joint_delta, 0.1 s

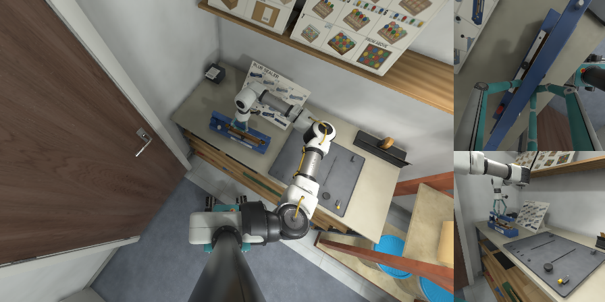R joints 83 35 -85 86 -99 89 81, 566 -106 148, 3 -2 -100, -87 50 -4, 20, tips 0 -24 198, 4 12 195, -3 12 194. Torso joints 401. Base. Camera 48 -7 1100, 36 -1 -93, -3 -100 0

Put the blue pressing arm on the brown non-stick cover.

R496495499498496494503517t500541483i470473481m529473481 B500500500
